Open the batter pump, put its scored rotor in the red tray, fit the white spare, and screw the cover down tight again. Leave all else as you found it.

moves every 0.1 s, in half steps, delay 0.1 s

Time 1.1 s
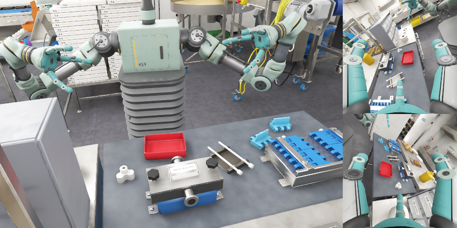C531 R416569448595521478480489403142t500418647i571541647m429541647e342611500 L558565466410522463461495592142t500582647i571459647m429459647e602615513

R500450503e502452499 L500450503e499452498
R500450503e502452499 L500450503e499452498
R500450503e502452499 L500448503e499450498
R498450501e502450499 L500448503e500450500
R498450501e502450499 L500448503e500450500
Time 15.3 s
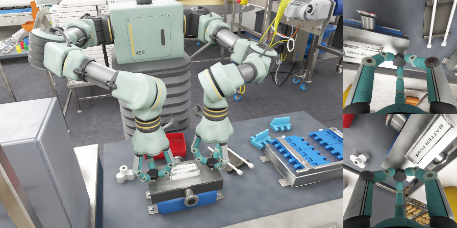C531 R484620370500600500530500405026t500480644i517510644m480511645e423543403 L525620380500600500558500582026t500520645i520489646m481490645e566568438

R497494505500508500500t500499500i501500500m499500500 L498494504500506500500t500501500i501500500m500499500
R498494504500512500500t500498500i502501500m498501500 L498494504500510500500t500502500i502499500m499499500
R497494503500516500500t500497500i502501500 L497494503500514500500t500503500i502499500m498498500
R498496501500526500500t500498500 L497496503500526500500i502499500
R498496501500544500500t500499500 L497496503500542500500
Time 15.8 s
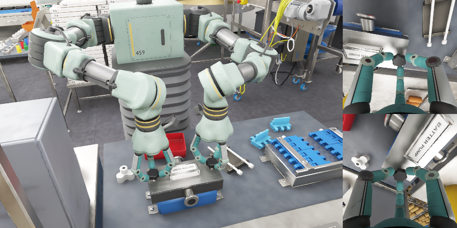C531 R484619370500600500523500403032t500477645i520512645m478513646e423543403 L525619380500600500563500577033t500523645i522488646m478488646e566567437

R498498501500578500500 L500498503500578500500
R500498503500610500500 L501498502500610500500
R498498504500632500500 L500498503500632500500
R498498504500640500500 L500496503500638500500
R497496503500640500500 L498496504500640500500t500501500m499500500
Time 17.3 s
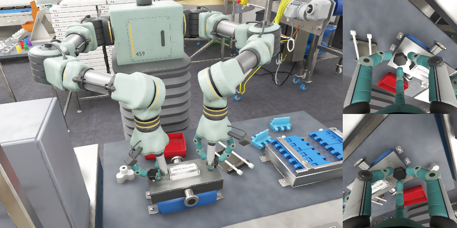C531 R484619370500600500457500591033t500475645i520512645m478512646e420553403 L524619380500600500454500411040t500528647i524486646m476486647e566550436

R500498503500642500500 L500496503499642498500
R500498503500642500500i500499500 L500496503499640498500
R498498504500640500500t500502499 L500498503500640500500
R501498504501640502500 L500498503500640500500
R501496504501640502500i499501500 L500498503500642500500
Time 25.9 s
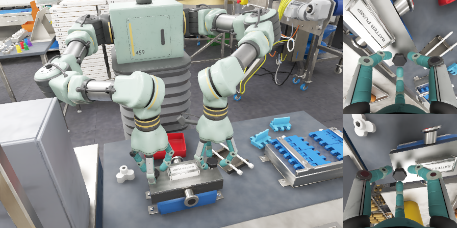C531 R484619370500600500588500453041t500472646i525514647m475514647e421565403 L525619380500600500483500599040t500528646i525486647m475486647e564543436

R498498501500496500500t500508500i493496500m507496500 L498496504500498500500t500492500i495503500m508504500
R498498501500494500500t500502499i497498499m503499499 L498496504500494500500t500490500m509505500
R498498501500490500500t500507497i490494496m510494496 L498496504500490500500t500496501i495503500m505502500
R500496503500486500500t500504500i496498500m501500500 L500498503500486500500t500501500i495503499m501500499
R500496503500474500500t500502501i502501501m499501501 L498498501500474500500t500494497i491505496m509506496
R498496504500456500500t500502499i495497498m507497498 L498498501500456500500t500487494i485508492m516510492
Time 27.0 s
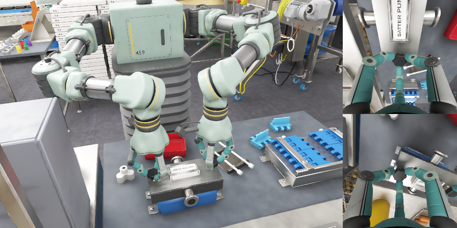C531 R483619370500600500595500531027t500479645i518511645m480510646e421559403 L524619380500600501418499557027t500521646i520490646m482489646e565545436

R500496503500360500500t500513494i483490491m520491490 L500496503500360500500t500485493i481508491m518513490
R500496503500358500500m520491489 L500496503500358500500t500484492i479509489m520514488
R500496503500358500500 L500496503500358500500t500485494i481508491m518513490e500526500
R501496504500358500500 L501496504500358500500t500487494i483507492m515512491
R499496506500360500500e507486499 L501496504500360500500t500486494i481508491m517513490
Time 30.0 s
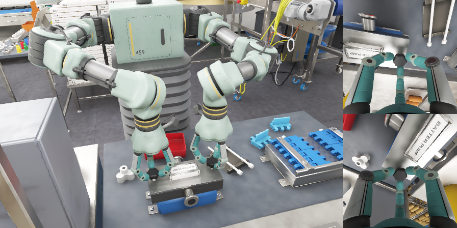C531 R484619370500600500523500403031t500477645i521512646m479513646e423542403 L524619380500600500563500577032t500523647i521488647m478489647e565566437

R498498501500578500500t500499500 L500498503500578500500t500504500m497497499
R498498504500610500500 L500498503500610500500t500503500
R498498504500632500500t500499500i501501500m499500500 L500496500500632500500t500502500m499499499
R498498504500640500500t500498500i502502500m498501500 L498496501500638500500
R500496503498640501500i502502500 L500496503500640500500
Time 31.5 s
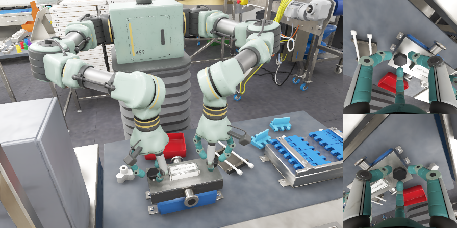C531 R483619370500600500458500591040t500472646i525514647m476514646e421551403 L524619380500600500454500411040t500528647i524486647m475486646e566549436

R500496503500640500500 L500496503500640500500
R500500503500640500500 L501500504500640500500
R500498503500640500500 L500498503500642500500
R500496503498640501500 L500496503500642500500
R498498504500640500500 L500496503500642500500
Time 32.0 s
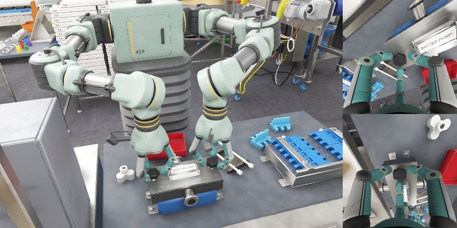C531 R483619370500600500561500579040t500472646i525514647m476514646e421557403 L524619380500600500400500501040t500528647i524486647m475486646e565546436

R500498503500640500500 L500496503500640500500
R500498503500640500500 L500496503500640500500
R500498503500642500500 L500498503500640500500
R500496503500634500500 L500498503500632500500
R500498503500592500500 L498496504500592500500
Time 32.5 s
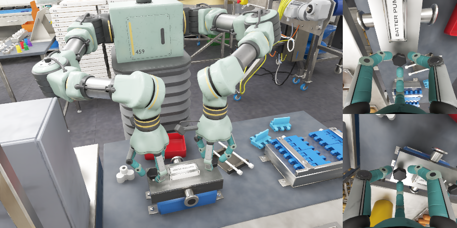C531 R483619370500600500598500481040t500472646i525514647m476514646e421563403 L525619380500600500455500589040t500528647i524486647m475486646e564542436

R500496503500544500500 L500496503500546500500
hold
L500498503
hold
hold
hold
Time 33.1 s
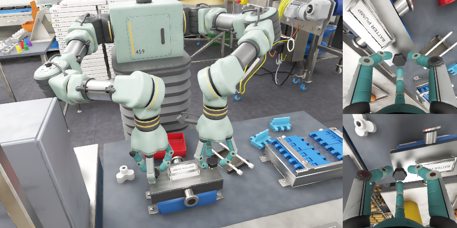C531 R484619370500600500588500453040t500472646i525514647m476514646e421564403 L524619380500600500484500599040t500528647i524486647m475486646e564542436

R498498501500498500500t500508500i495497499m506496500 L500498503500498500500t500491500i495503500m507504500
R498498501498496501500t500510500m509495500 L500498503500494500500t500490500m509505500
R500498503498492501500t500505500i495497500m505497501 L500498503500490500500t500495500i495503500m504502500
R500498503500486500500t500499500i496498500m499500500 L497496503500486500500i495503500m500499500
R500498503500472500500t500505498i495497498m505497497 L497498503500474500500t500493497i492505496m508505496
R500498503500456500500t500513495i488493494m515493493 L500498503500458500500t500486494i485508492m516510492
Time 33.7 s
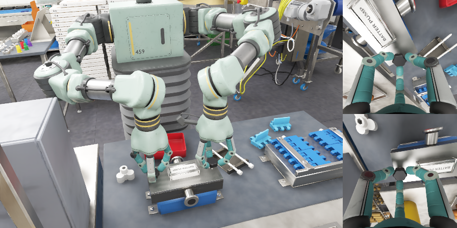C531 R483619370500600500591500459031t500477647i520512647m479511647e421563403 L524619380500600500477500597030t500522647i520489648m479488647e564542436

R500498503500422500500t500517492i483490490m521490489 L500498503500422500500t500486494i485508492m517511491
R500496503500390500500t500513494i487492493m517492492 L500496503500390500500
R500496503500368500500t500513494i486491493m517491492 L500496503500368500500e499520498
R500496503500362500500t500512495i487492494m516492493 L500496503500360500500
R500496503500360500500 L500496503499358498500m515511492
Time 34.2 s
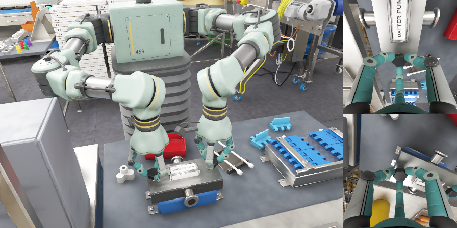C531 R483619370500600500595500531027t500479646i519511646m481511646e421559403 L524619380500600501418499557027t500520646i519489646m481489646e565544436

R501496504500360500500t500513495i486491493m517491492 L501496504499358498500t500486494i483508492m517512491
R501496504500358500500t500512495i487491493m516492492 L501496504499360498500t500487494i484508492m516512491
R499496506500358500500t500514494i485490492m518491491 L501496504498360501500t500485493i482509490m518513490
R499496506500358500500t500516493i483489491m520490490 L501496504498358501500t500487494i484507492m516511492
R498496504500360500500t500518492i481488489m522488488 L499496506500358500500t500485493i482508491m518512490e500528500
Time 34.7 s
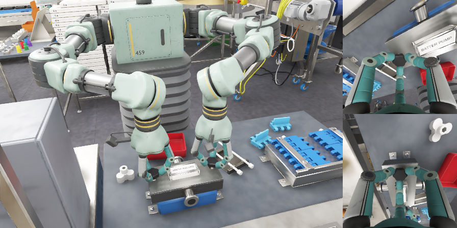C531 R483619370500600500516500599027t500479646i519511646m481511646e421552403 L524619379500600500412500453027t500520646i519489646m481489646e566547436

R498496504500360500500 L499496506500358500500t500486494i484507492m516511491
R498496504500360500500i480489489e510490500 L499496506500360500500t500485493i482508491m518512490
R498496504500360500500m521488488 L499496506500360500500t500483492i480510489m520514488
R498496504500360500500 L499496506500358500500t500482492i479510489
R498496504500358500500 L499496506500358500500
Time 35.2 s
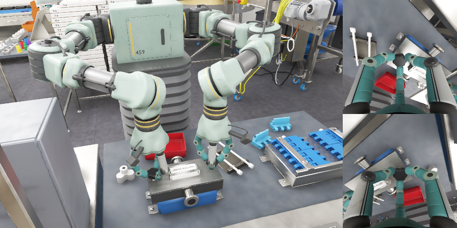C531 R484619370500600500419500559027t500479646i519511646m481511646e421548403 L524619379500600500502500400026t500521646i519490646m481490646e567552437

R498496504500358500500 L498496504500358500500m521514488
R498496504500360500500 L498496504501360502500
R498496504500360500500 L497496505501360502500
R497496503500360500500 L498496504500360500500
R497496503500358500500 L498496504500358500500e489536496
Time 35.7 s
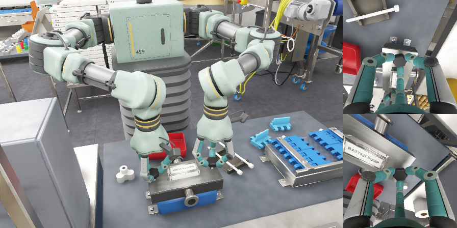C531 R484619370500600500411500455027t500479646i519511646m481511646e422544403 L525619380500600500590500457026t500521647i518489646m480490646e567557437

R497496503500358500500 L497496503500358500500
R497496503500358500500 L497496503500358500500
R498496501500360500500 L497496503500360500500
R498496501500368500500 L497496503500368500500
R500496503499408498500 L500496503500408500500t500485493i484510491m519511490
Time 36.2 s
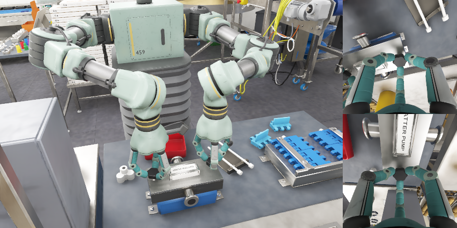C531 R483619370500600500499500400027t500479646i519511646m481511646e423542403 L524619380500600500579500561026t500520647i518489646m480490646e566564437

R500496503499454498500t500512495i486493493m514491493 L500496503t499487494i488508493m516510492
Rt500513494i485492492m516491492
Rt500512495i486493493m515491493
Ri486492493 L500496503498500501500
hold
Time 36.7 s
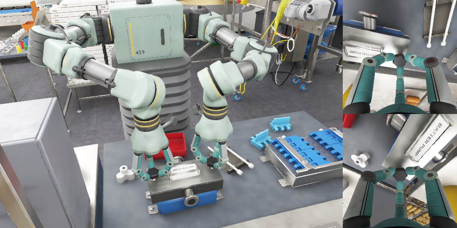C531 R483619370500600500529500404027t500479646i519511646m481511646e423541403 L524619380500600500558500582027t500521647i518489646m480490646e565565437

hold
R498496501500502500500t500509496i490494495m512493495 L498496501500502500500t500490496i490506495m512508494
R498496501500504500500t500503499i496498499m504498499 L498496501500504500500t500497499i496502499m504503499
R500498503500510500500t500499500i501500500m499500500 L497496503500510500500t500501500i501500500m499500500
R500498503500514500500t500498500i502501500m498501500 L500498503500516500500t500502500i502499500m498499500
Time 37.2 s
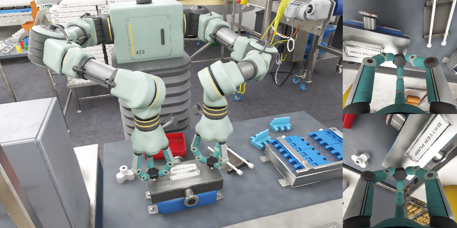C531 R483619370500600500528500404029t500478647i520511646m480511647e423541403 L524619380500600500559500581028t500522647i519489647m480490647e565565437

R500498503500526500500t500497500i502502500m497502500 L500498503500526500500t500503500i503498500m498498500
R498498504500542500500t500496500i503503500m497502500 L500498503500542500500t500503500i504498500m497497500
R498498504500574500500t500496500m497502500 L500496503500574500500t500505500i504498500
R498498504500604500500 L500496503500604500500
R500496503500622500500e502520499 L500498503500622500500
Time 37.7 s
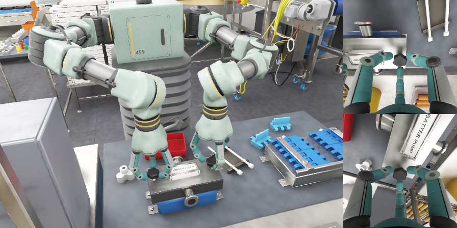C531 R484619370500600500493500400038t500473647i524514646m476513647e423542403 L524619380500600500583500555038t500527647i523486647m476487647e566562437

R498498501500628500500 L500498503500628500500
R498498504500630500500i501500500 L500498503500628500500
R498498504498630501500 L500496503500630500500
R500496503498630501500 L498496504500630500500
R500498503500630500500 L498496504500630500500
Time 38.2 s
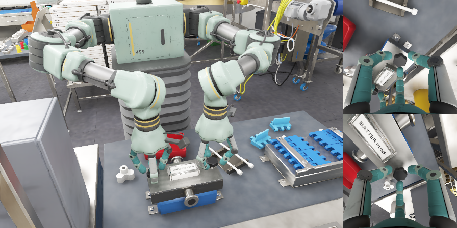C531 R483619370500600500412500452040t500472647i525514647m476514647e422545403 L524619380500600500592500460040t500529647i524486647m475486647e567556437

R500498503500630500500 L498498504500630500500m500499500
R498498504500630500500 L498496501500630500500
R498496501500630500500 L498496501500630500500
R500496503499630498500 L500496503498630501500
R500498503500630500500e500528500 L500498503498630501500e496494498
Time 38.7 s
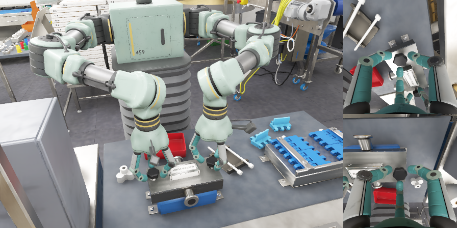C531 R483619370500600500413500549040t500472647i525514647m476514647e422548403 L524618380500600501514500401041t500528647i524486647m475486647e566551436

R498498504500630500500 L501498504500630500500
R498498504500630500500 L500498503499630498500
R500498503498630501500 L500496503500630500500
R500498503500630500500 L500498503500630500500
R500498503500630500500 L500496503500630500500
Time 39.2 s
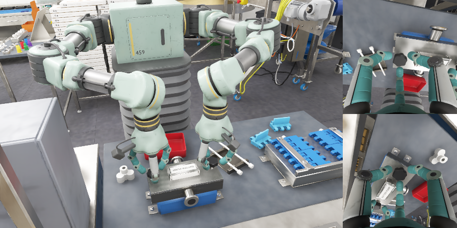C531 R483619370500600500496500600040t500472647i525514647m476514647e421553403 L524619380500600500423500436041t500528647i524486647m475486647e566548436

R500496503500630500500 L500496503500630500500
R500496503500630500500 L500498503500630500500
R500498503500630500500 L500498503500630500500
R500498503500622500500 L500498503500622500500
R498498501500584500500 L498496504500584500500
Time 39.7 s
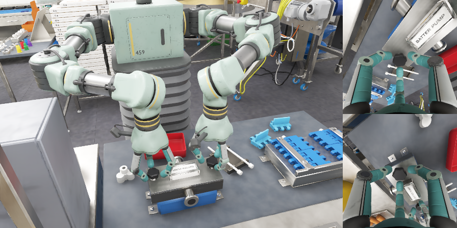C531 R484619370500600500583500556040t500472647i525514647m476514647e421558403 L524619380500600500405500532041t500528647i524486647m475486647e565544436

R500498503500542500500 L498496504500542500500
hold
hold
hold
hold
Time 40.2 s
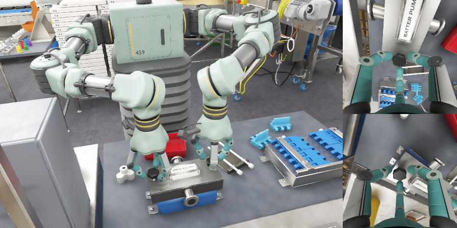C531 R484619370500600500595500531040t500472647i525514647m476514647e421558403 L524619380500600500418500557041t500528647i524486647m475486647e565543436

R498496504500496500500t500505500i496498500m504498500 L500498503500496500500t500495500i497502500m504503500
R497496503500494500500t500506500i491495500m505497500 L500498503500494500500t500494500i491505500m505503500
R497496503500490500500t500506500i494497500 L500498503500490500500t500494500i496502500m505503500
R500498503500486500500t500506500i495498500m505497500 L498496501500486500500t500494500i495503500m505503500
R500498503500474500500t500504498i496498498m505497498 L500496503500474500500t500499499i498501499m502501499
R500498503500458500500t500510495i487492493m514492493 L500496503498458501500t500493497i490506496m509505496
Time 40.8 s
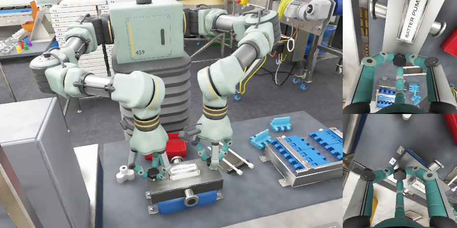C531 R483619370500600500593500538030t500478648i519512647m479512648e421558403 L524619380500600500414500551030t500522647i520488647m480488648e565544436

R500498503500426500500t500513494i484490491m517491491 L500498503498426501500t500489495i484509492m515509492
R500496503500398500500i486490492 L500496503500396500500t500487494i482509491m516510491
R500494503500378500500t500512495 L500496503500378500500e497522497
R500494503499372498500m516493492e507488499 L500494503500372500500m515509492
R500494503499370498500 L500494503500370500500t500489495
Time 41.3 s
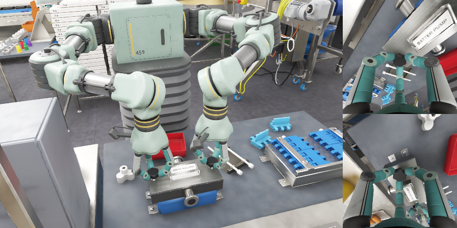C531 R483619370500600500548500588027t500478646i518511646m480511646e421554403 L524619380500600500401500484027t500521646i519489647m481489646e566547436

R500494503499370498500 L501494504500370500500
R501492504500370500500 L501494504500368500500t500488495i483509491m516510492
R501492504500370500500 L501494504500370500500i484508492m515509492
R501492504500368500500t500513494i485490492m517492491 L498494504500370500500i483509491m516510491
R499492506500368500500t500515493i483489491m519491490 L498492504500370500500t500488495i484508492m515509492
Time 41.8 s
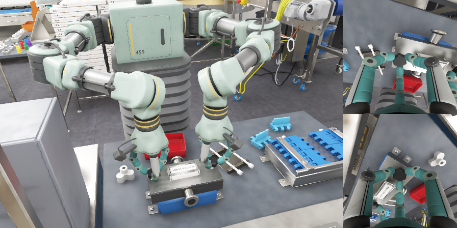C531 R483619370500600500451500587027t500478646i518511646m480511646e421550403 L524619379500600500461500408027t500521646i519489646m481489646e566550436

R499492506500370500500t500516492i481487489m521490488 L499492506500370500500
R499492506500370500500t500517492i480487488m522489488 L498492504500370500500i482509491m516509491
R498492504500370500500e510492500 L498492504500370500500t500486493i480510489m518511490e495528497
R498492504499370498500e510494500 L498492504500370500500t500484492i479511488m520512488
R498490504500370500500 L498492504500370500500t500483492i478511487m521512488
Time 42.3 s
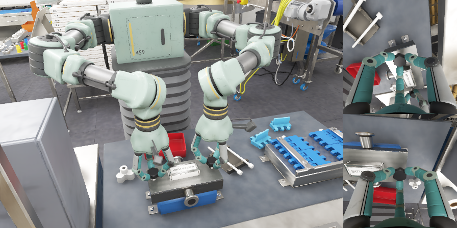C531 R484619370500600500400500503027t500479646i518511646m481511646e422546403 L524619379500600500558500419027t500521646i519489646m481489646e567555437

R498490504500370500500 L498492504500370500500
R498490504500370500500 L498490504500370500500
R498490504500370500500 L498490504500370500500
R498490504500370500500 L499494506500368500500
R498490504500370500500 L498498504500370500500
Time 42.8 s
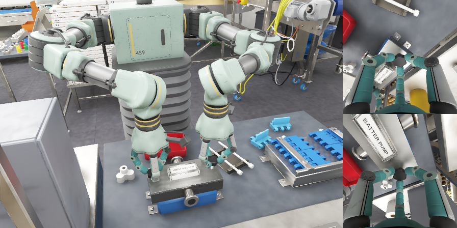C531 R484618370500600500445500417027t500479646i518511646m481511646e423542403 L524617380500600500600500507026t500521646i518489646m480490646e567559437

R498498504500370500500 L500500503500370500500i480513489m522511488
R498498501500378500500 L498498501500378500500
R498498501500414500500 L500498503500414500500
L500496503500458500500
hold
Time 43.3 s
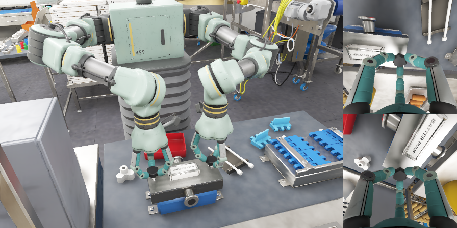C531 R483617370500600500528500404027t500479646i518510646m481511646e423540403 L524617380500600500559500581026t500521646i518489646m481490646e566564437

Rt500511495i486490493m515492493 Lt500489495i485509492m516507492
hold
hold
Rt500512495 Li485509493
R498498504
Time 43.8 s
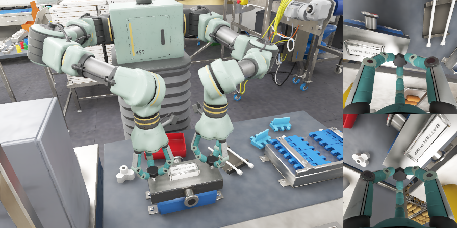C531 R483617370500600500529500404027t500478646i519510646m481511646e423540403 L524617380500600500558500582027t500521646i518489646m481489646e566564437

hold
hold
hold
R497476505500502500500 L503474503500504500500
R491456515500508500500 L514454501500516500500
R473452546500528500500 L544452497500548500500
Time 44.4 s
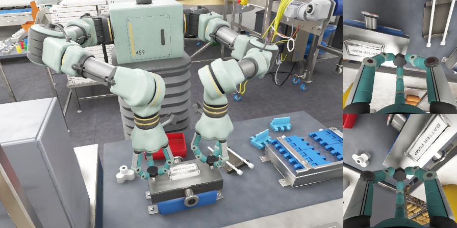C531 R483616370500600500528500404027t500478646i519510646m481511646e422538404 L525616380500600500559500581027t500521646i519489646m481489646e566561437

R451468579500550500500 L576468495500582500500
R433484604500568500500 L602486492500608500500
R426492615500576500500t500513494i485491492m516491492 L610496490500618500500t500487494i482510490m517510491
R426496621501580502500t500515493i482489490m518490490e409512512 L612518488499620498500t500486494i480511489m519511490
R426498621503582500500t500516493i480488489m520489489e412516515 L602544489499614498500t500484492i478512487m521512488
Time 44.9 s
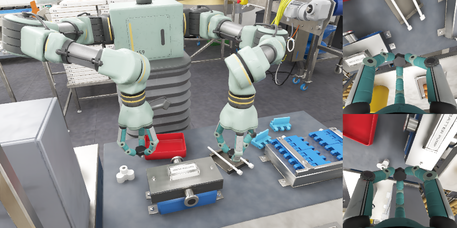C531 R471610389500600499485499401027t500478646i519510646m481511646e402535406 L544611377500600500597500524026t500521646i519489646m482489646e576554442

R426500621503582500500t500517492i480487488m521488488e419520518 L573584494500582500500
R426504618500580500500 L540612498500548500500
R431528611501574502500 L514620501t500484493
R441556595500564500500 L503604500t500486494i481511490m519511490
R461592563503542500500t500514494i483489491m518490491 L500576503t500484493i479512488m521512488
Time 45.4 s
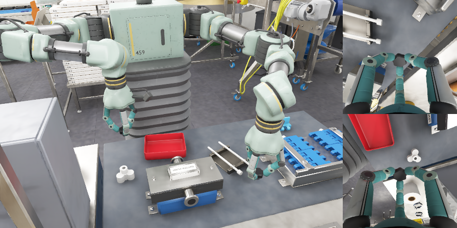C531 R455613415500600499431499427027t500479646i518510646m481511646e386541410 L557632376500600501597500476026t500520646i518489646m482489646e576565443

R480614532503522500500t500512495i486491493m515492493 L500550503
R493614511 L500530503t500489496i485509493m515508493
R498598504i485491492m516491492 L500520503
R500570503t500514494i483489491m518490491 L500510503t500489495
R500546503t500516493i481488489m520489489 Li484508492
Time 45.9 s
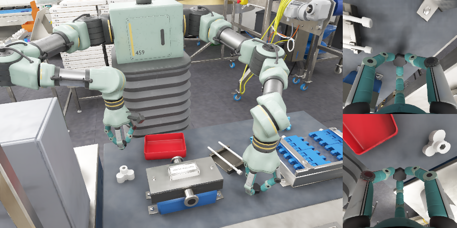C531 R451637421500600501422500438027t500478646i518510646m481511646e386558410 L557643375500600500597500476027t500521646i519489646m481489646e574570443

R501528502t500514494i483489491m518490491 Lt500488494i483509491m516509492
R501520502t500512495i486491493m515492493 Lt500489495i484509492m515509493
hold
hold
Ri485490493m516491492
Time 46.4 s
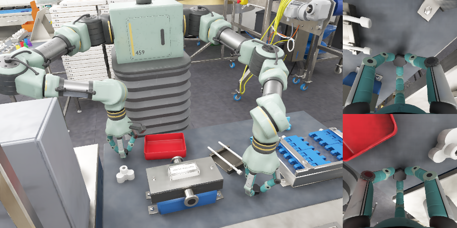C531 R451643421500600501422500438027t500478646i518510646m481511646e386561410 L557643375500600500597500476026t500521646i519489646m481489646e574570443

R500500503t500514494i483489491m518490491
Rt500516493i481488489m520488489
Rt500513495i485490492m516491492 L498498504500502500500t500492497i488507495m511506495
R500498503t500504499i495497498m506497498 Lt500497499i496502498m504502498
Rt500499500i501500500m499500500 L500496503t500501500i501500500m499500500
R500496503t500498500i502501500m498501500 Lt500502500i502499500m498499500
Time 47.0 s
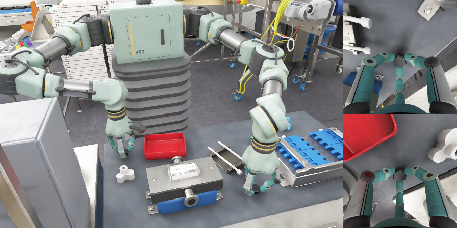C531 R451643421500600500422500438029t500477647i519511646m480512647e386561410 L556643376500600500597500476029t500522646i520489647m480488646e574570443

R500492503t500497500i503502500m497502500 L500492503t500503500i503499500m498499500
R500472503t500496500i503502500m497502500 L500472503t500504500i503498500m497498500
R498448501497502500500t500488500i511506500m490506500 L500444503t500512500i510494500m490494500
R496414501497510500500t500487500i512507500m489506500 L500410503t500517500i514492500m486492500
R491390502500524500500t500490500m491505500 L498384504i512493500m488493500
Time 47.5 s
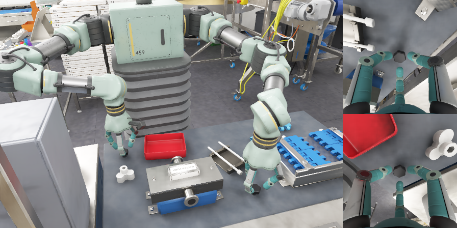C531 R451635421500600500421500439051t500466647i529516646m471517647e385556410 L557635375500600500597500476051t500534647i529483647m471483647e576566443

R480382498500556500500 L485370504500508500500
R468390495499588498500 L467372507500518500500
R461412493499606498500 L428404507500540500500e476446481
R461434493499606498500 L393440508500562500500e457472470
R469456494499590498500 L365474510500578500500
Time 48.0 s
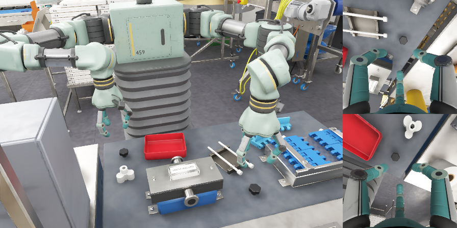C531 R445613420501600499400501498061t500461647i533519646m466519647e375546415 L546611376500600500590500455067t500542646i536479647m464479647e575551441

R478470495500568500500 L360490509500582500500
R489482499500538500500 L357498512500584500500
R496490501 L360500512500582500500
L367510511500578500500
L381522510500570500500
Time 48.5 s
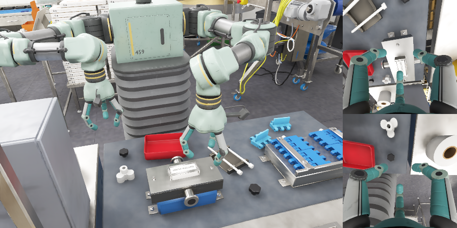C531 R442609419501600498404501528061t500461647i534519646m466519647e371545417 L514611378500600500544500410067t500542646i536479647m464479647e559549433

L420542506500548500500
L458552506500526500500
L490550503
L501538504
L503520503
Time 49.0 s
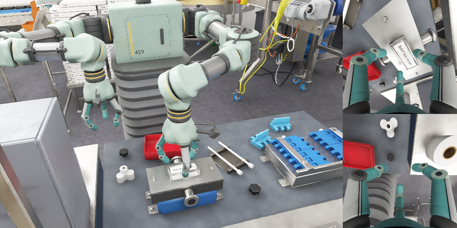C531 R442609419501600498404501528061t500461647i534519646m466519647e372545417 L503621379501600500523500403067t500542646i536479647m464479647e551555430

hold
hold
hold
hold
R503498503
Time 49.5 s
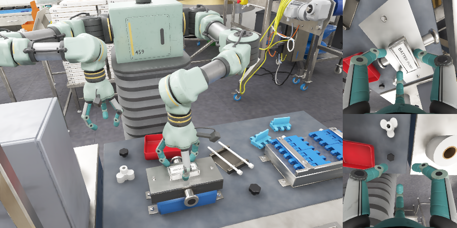C531 R442609419501600498404501528061t500461647i534519646m466519647e372545417 L503622379500600500523500403067t500542646i536479647m464479647e551556430

hold
R503498503
R505498503 L504498505
Lt500500501
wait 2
Lt500499500
hold
